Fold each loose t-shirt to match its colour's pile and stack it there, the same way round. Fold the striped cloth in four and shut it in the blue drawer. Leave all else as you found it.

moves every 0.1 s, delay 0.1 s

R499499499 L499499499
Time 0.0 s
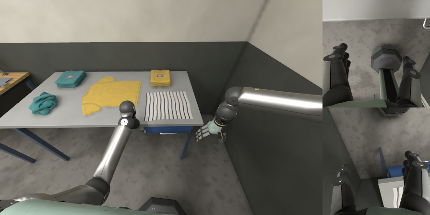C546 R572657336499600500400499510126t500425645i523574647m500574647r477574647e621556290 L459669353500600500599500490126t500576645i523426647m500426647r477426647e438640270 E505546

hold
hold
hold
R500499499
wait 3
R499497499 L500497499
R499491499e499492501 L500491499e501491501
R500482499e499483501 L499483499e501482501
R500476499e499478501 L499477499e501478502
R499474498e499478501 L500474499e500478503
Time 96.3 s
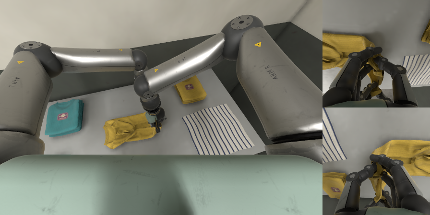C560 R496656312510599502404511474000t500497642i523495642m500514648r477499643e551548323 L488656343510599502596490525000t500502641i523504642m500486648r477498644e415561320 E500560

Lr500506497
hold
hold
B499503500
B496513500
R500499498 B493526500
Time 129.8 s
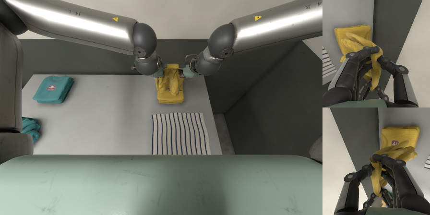C560 R530608367488571570500570429005t500491643i523500643m500514648r477507646e600516303 L498608367513570570501429570006t500508643i523498643m500485648r477493646e421529319 E500560

R501500510501500500500 L500500510
R501500510 L501499510
R501499511501501500500 L501499511
R501499512 L501499512
R501500512 L500500513501500500500
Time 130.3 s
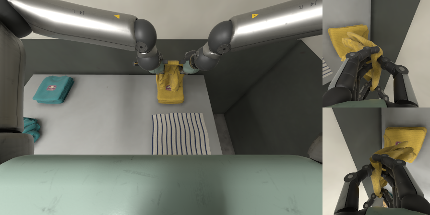C560 R531608374489570571499571430005t500491644i523500643m500514648r477507646e600518304 L499608374513570571501429570006t500508643i523498643m500485648r477493646e421530319 E500560

R501500513501500499500e501509504 L500500513
R502500514e504515505 L501501513
R502501514 L501501514501500500500
R502501514501501500500 L502501515
R501501515 L501500515
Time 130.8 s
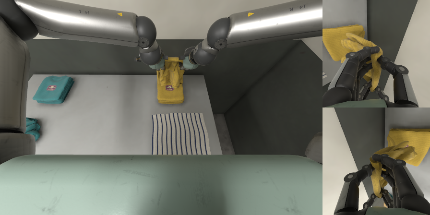C560 R532609382490569571499572430005t500491644i523500643m500514648r477507646e601523306 L499609382512569572502428569006t500508643i523498643m500485648r477493646e422533320 E500560

R501501515 L501501515
R501501515501500500500 L501501516501500500500
R501501516 L501501516
R502502517501500500500 L501502516501500499500
R502502517502501500500 L501502517502500499500
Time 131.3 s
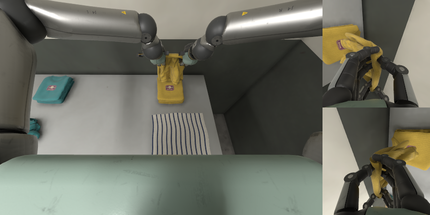C560 R533610391490568572499573431005t500491644i523500643m500514648r477507646e600526308 L501610392512568572502427569006t500508643i523498643m500485648r477493646e423535321 E500560

R502502517 L501502518e507503502
R501502517 L501502517501500500500
R502502518501500500500 L502502517
R502503518e490505507 L501503518501500500500
R502504518501501499500 L501503518
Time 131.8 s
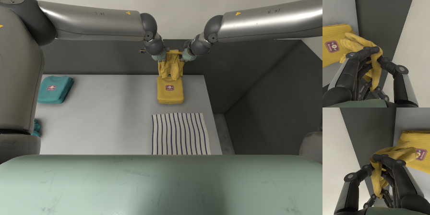C560 R534612402491567573498574432005t500491644i523500643m500514648r477507646e596528311 L502612402512567573502426567006t500508643i523498643m500485648r477493646e427537322 E500560

R501503519502501499500 L501503519501500500500
R501504520 L501503521502499500500
R502504522 L501504522
R502505523501500500500 L501505523
R501505523502500500500 L500506523501500500500
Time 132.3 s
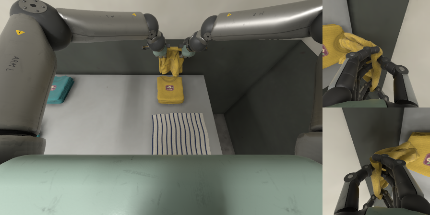C560 R535615414492566575498575434005t500491644i523500643m500514648r477507646e591533314 L503615415512566574502425566006t500508643i523498643m500485648r477493646e434542323 E500560

R501506522 L499507522502500500500
R500507520501501499500e489520507 L500507520
R501508516501501499500 L500507517502499500500
R501510512 L500509513
R501510507502500500500 L499510507
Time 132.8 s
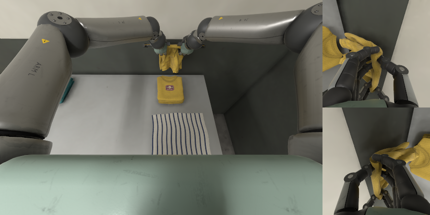C560 R535620425493565576498576435005t500491644i523500643m500514648r477507646e586540317 L504620426511565576502424565006t500509643i523499643m500485648r477493646e442547324 E500560

R500512502 L499512502
R499516498 L499515499
R499518497 L498518497
R500517495 L499518494501500500500
R500513492 L499513492
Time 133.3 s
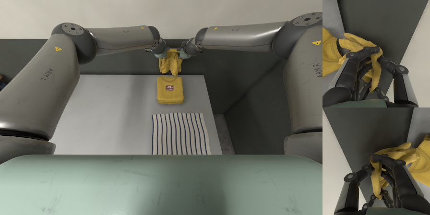C560 R535629425493564576498576436005t500491644i523500643m500514648r477507646e585546319 L504629426511564576502423564006t500509643i523499643m500485648r477493646e443553324 E500560

R500508487501500500500 L499509487
R500505482 L498505483
R499504479 L498504479501500500500e492498501
R499504479501500499500 L499504479
R499505481 L499505481501499499500
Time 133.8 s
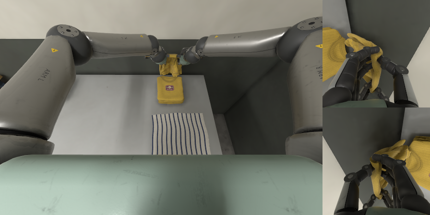C560 R535633417493563577498577437005t500491644i523500643m500514648r477507646e589547317 L504633418511563577502423563006t500509643i523499643m500485648r477493646e438553324 E500560

R500506484501500500500 L498506483
R499507485 L499507485501500500500
R499507486501500500500e508512496 L499507486
R500507486e509514497 L499507486501500500500
R500507487501500500500e505509497 L499507487
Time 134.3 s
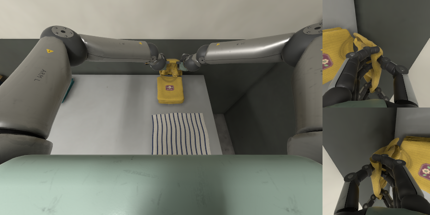C560 R535637409493562578498578438005t500491644i523500643m500514648r477507646e594550315 L503637410510562578502422562006t500509643i523499643m500485648r477493646e435554324 E500560

R500506488502500500500 L499507488501500500500
R500507488 L499507488
R499507490501500500500 L498507489501500500500
R499507491 L498507491
R499507491501500500500 L499507491501500499500
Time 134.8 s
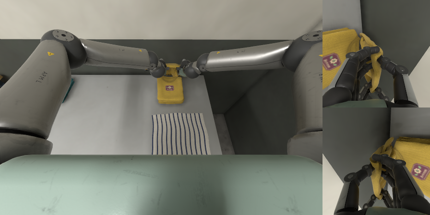C560 R535642404493561579498579439005t500491644i523500643m500514648r477507646e596553315 L503642405510561579502421561006t500509643i523499643m500485648r477493646e433556324 E500560

R500506492 L499506491
R500503494 L499503494
L499500498
hold
hold
hold
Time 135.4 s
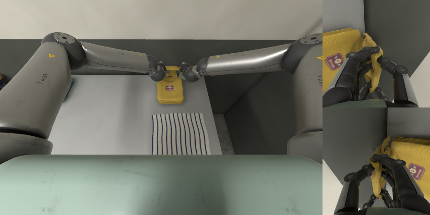C560 R535644402493560580498580440005t500491644i523500643m500514648r477507646e597554314 L503644403511560579502420561006t500509643i523499643m500485648r477493646e433557324 E500560

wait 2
R499502495 L499502495501500500500
R499505491501500500500 L498505491
R499508489e501509499 L498508488501499500500
R499509487501500499500e506516497 L498509488
R499510486502500499500 L499511486501500500500e502504501
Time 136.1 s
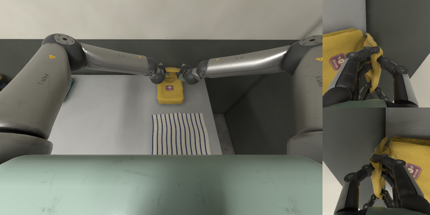C560 R534646399493560580498580440005t500491644i523500643m500514648r477507646e598557314 L503646399510559580501420560006t500509643i523499643m500485648r477493646e432559324 E500560

R499511486 L498510485502500500500
R499512484501500500500 L498511484
R499512483502500500500e503513497 L497513483501500500500
R498512482e505518495 L498513482502500500500
R499513482502500500500e504515496 L499512482502500500500
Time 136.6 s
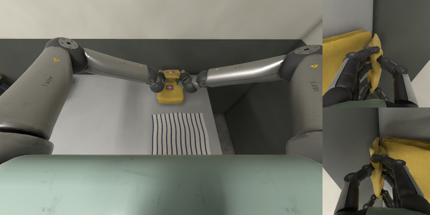C560 R534653391494558582498582442005t500491644i523499643m500514648r477507646e601563312 L502653391511557581502418558006t500509643i523499643m500485648r477493646e432562323 E500560

R499513482502500500500e501515497 L499513482502500500500
R499512482503500500500e502516496 L499512482503500499500
R500512482503500499500e503516495 L498512482
R500512481503500500500e501515496 L499511482502500500500
R499511482503500500500e501513496 L499511482503500500500
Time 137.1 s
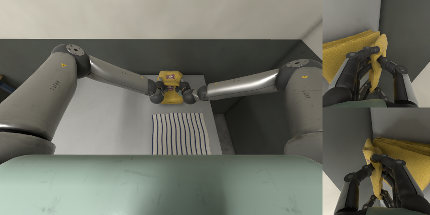C560 R534660382494554584499584446005t500491644i523499643m500514648r477507646e602571309 L502660382511554583501416554006t500509643i523499643m500485648r477493645e433566323 E500560

R500510484503500500500e500514496 L499510483503500500500
R500509485e500513496 L499509485
R499508486502499500500e498514497 L499508487502500500500
R499507488503499499500e497512498 L499507488
R499505489e495509500 L499505489502500500500
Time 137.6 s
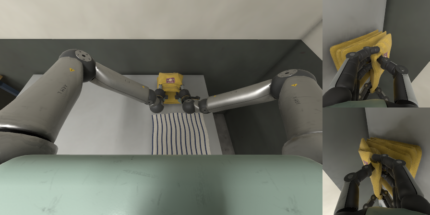C560 R533666374493551586499586449005t500491644i523499643m500514648r477507646e602578308 L502666375511551586502414551006t500509643i523499643m500485648r477493645e436570323 E500560

R499502493 L499502493
L499500497
hold
hold
hold
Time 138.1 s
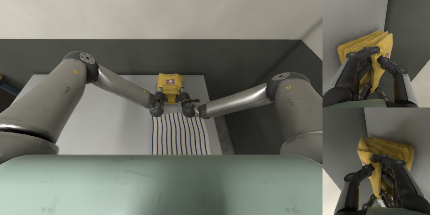C560 R533667372494550586499587450005t500491644i523499643m500514648r477507646e601579308 L501667372511550586502413550006t500509643i523499643m500485648r477493645e437570323 E500560

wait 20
R500500497 L499500497
R499502495e501508497 L499501495
R499502493e502511495 L499502493
R500503492500501501500e501509496 L498502493500499499500
R499503492e500508497 L498503493
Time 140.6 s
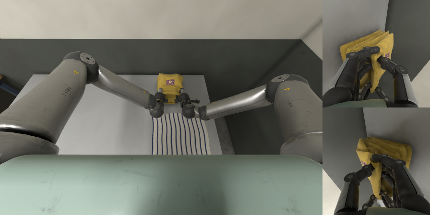C560 R533668370494550586499587450005t500491644i523499643m500514648r477507646e602581307 L501668371511550586502413550005t500509643i523499643m500485648r477493645e437571322 E500560

R499503492e500510496 L498504492
R499502493e501508496 L498504492
R500502494e501507496 L499504493t500480489
Re501505497
R500499498
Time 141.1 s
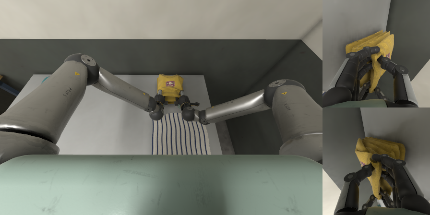C560 R533670367494550586498586450005t500491644i523499643m500514648r477507646e602585305 L501669368511549586501413550005t500509644i523499643m500486648r477493645e437572322 E500560

R499499499
hold
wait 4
L499499499
hold
hold
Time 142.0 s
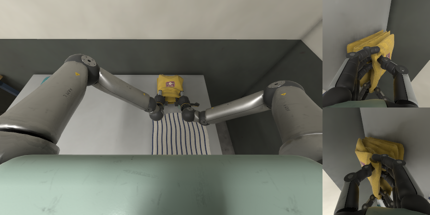C560 R533670367494550586498587450005t500491644i523499643m500514648r477506646e602585305 L501669368511550586501413550005t500509644i523499643m500486648r477493645e437572322 E500560

hold
L499499499
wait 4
Rt500519490i500499500m500483494r500490496 L499501499t500481490i500503499m500516494r500509496
Rt500511495i500504502m500488496r500496498e503505496 L498502498t500489495i500498501m500511496r500504498
Rt500500499i500510503m500495498r500503500e504507494 L498502498500501500500t500500499i500492503m500505498r500498500
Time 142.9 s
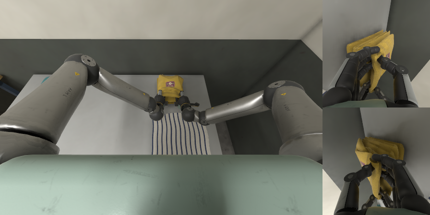C560 R533670367494550586498587450006t500491644i523500643m500514648r477507646e602586305 L501669368511550586501413550005t500509644i523499643m500486648r477493645e437572322 E500560

Rt500497501i500511503m500497499r500504501e504507494 Lt500504501i500490503m500502499r500496501
R499499499501499500500t500493501i500513503m500500499r500506501 Lt500506501i500488503m500500499r500494501
R499499498t500496501i500508502m500498498r500504500e503506495 L499501498m500500499
Rt500494500i500507500m500502498r500506499e504508493 Lt500505500i500494500m500496499r500494500
Rt500497500i500501500m500500499r500501500 Lt500502500m500497499r500498500
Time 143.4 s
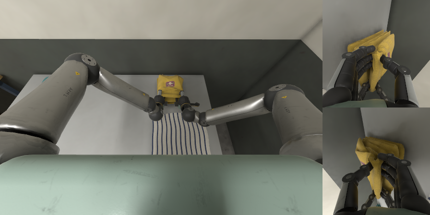C560 R533670367493549587498587450011t500485645i523514647m500514647r477514647e604589302 L501670368511550586501413550011t500517645i523488646m500488647r477486647e437572322 E500560

Rt500494500i500505500m500504499r500503500 Lt500505500i500491501m500493500r500497500
R499499498t500497500m500503500 L499501498t500503500r500499500
R499499498500500499500t500497500i500507501m500505501r500504500 Lt500506500i500489502m500490501r500496500
R499499498t500499500m500502501r500502500 L500501498t500501500i500492501r500498500
R499499498t500498500i500506500m500503500r500503500e502505496 L500501497t500501500i500490501m500490501r500497500
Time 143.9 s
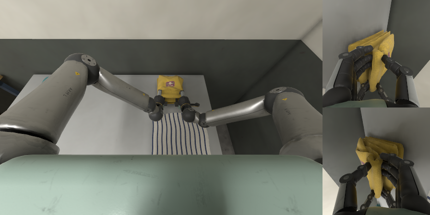C560 R533670367494549587499587450021t500479645i523518647m500518646r477518647e604589302 L501670368511550586502413550022t500522645i523482646m500483646r477482647e437572323 E500560

R500499497t500499500e504506494 L500502496i500490501m500491501r500498500
R500499495t500498500i500505500m500502500r500502500e503504496 L500502495m500491501r500498500
R499499495r500502500e501502498 L500501494t500501500i500491501m500491502r500498500
R499499494t500498500i500504501m500502501e501503497 L500501493i500491501
R500499493m500502500r500502500e502504496 L500501493t500502500m500492502
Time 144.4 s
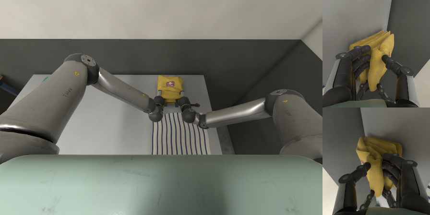C560 R533669365494549587499587450026t500477645i523524646m500521647r477521647e605591300 L500669366511550586502413550028t500523645i523477646m500477646r477479647e437572323 E500560

R500499492i500502500e503505495 L499501491
R500498492t500499500i500499500e502506495 L499500490i500493501m500493501r500499499
R499497492t500499500i500498500m500501500r500501500e502506494 L499500491
R500498491t500498500m500502500r500501500e502506494 L499499492t500501500i500496501m500495501r500498500
R500498492r500501500e503506494 L499498492i500503500m500501500
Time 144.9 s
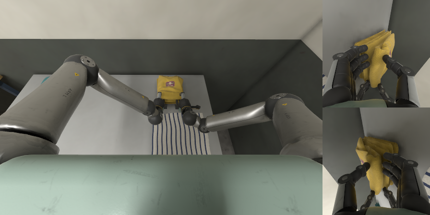C560 R533669361494550587499587450029t500476645i523524647m500523647r477523647e606594297 L500670362511550586501413550036t500524645i523470647m500471647r477478646e436573322 E500560

R500498492500500500500e503505495 L499497491t500502500m500504500r500498501
R500498491499500500500t500498500i500501500m500501500r500502500 L499497491499500500500i500504499m500504499r500498500
R500497490499500500500t500499500r500501500 L498497491498500500500t500502500r500498500
R500496489498500500500t500498500i500502500m500502500r500502500 L497496491498500500500
R501495489498500500500t500499500i500501500m500501500r500501500 L497496490498500500500
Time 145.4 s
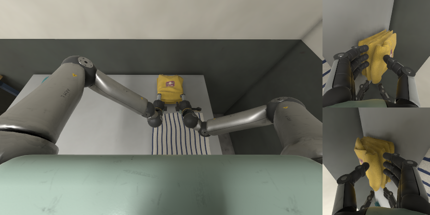C560 R533668357493551586499586449033t500474645i523525647m500525647r477525647e608594295 L499669357511552585502414552035t500527645i523474646m500474647r477475647e432574322 E500560

R502495490498500500500t500498500i500502500m500502500r500502500 L497496490498500500500t500502499i500499500m500499500r500498500
R502495490498500500500t500499500i500501500m500501500r500501500 L496495490498500500500r500499500
R502494491498500500500t500498500i500502500m500502500r500502500 L497494491497500500500t500502500i500498500m500498500r500498500
R502494492497500500500t500499500i500501500m500501500r500501500 L496495492497500500500
R503494494495500500500t500498500i500502500m500502500r500502500 L496494493495500500500t500502500i500498500m500498500r500498500
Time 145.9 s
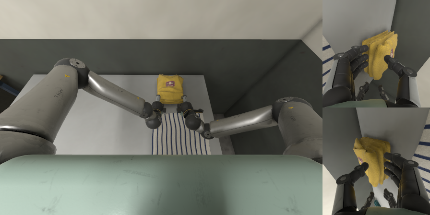C560 R535666352493555583499584445038t500472645i523527647m500527647r477527647e612592294 L498666353511556582502417556038t500529645i523473646m500473647r477473647e426575320 E500560

R505494495493500500500t500499500i500501500m500501500r500501500 L495493494493500500500
R505493495492500500500t500498500i500502500m500502500r500502500 L493493495493499500500
R506491495492500500500t500499500i500501500m500501500r500501500 L493492495493500500500t500502500i500499500m500499500r500499500
R507490495492500500500t500498500i500501500m500501500r500501500 L492491495492500500500t500501500m500499500
R510491495492500500500t500499500 L490491496492500500500t500501500i500499500m500499500r500499500
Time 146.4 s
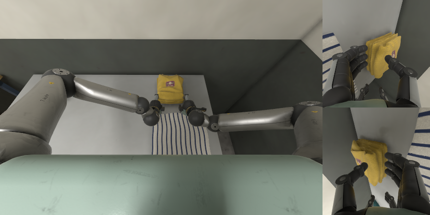C560 R538662350493565575498575434041t500470645i523529647m500529647r477529647e622589284 L495663350511566574502425566041t500531645i523471646m500471647r477471647e411584313 E500560

R512491496492500500500t500499500i500501500m500501500r500501500 L487491497492499501500t500501500m500499500
R512491496492500499500 L488489498492499501500i500499500m500499500r500499500
R513490496492500499500t500499500i500502500m500501500r500502500 L487489498492500500500t500501500m500499500r500499500
R513490497492500499500i500501500r500501500 L486489499493500500500t500501500i500499500m500499500r500499500
R513490497491500500500t500498500i500501500m500501500r500501500 L485489500493499501500t500501500i500499500m500499500r500499500
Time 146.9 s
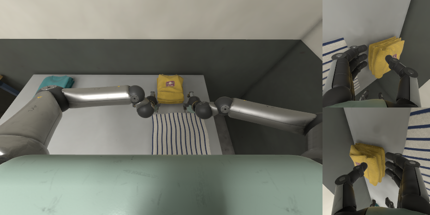C560 R544657348494575565498566424043t500469645i523530647m500530647r477530647e626590278 L488658349510577563502436577044t500531645i523470646m500470647r477470647e404591307 E500560

R512490498491500500500m500501500 L487489500493499501500
R508493499 L492492500495499500500e498489504
R502497499498501499500
hold
hold
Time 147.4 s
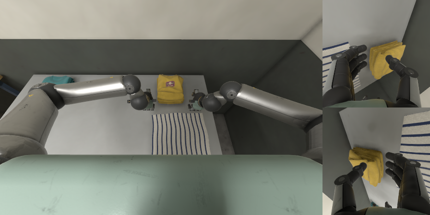C560 R549654347494581558497558419045t500467645i523530647m500530647r477530647e625589280 L484655349509582557502443582045t500532645i523469646m500470647r477470647e403588308 E500560

hold
hold
hold
R498500499
hold
hold
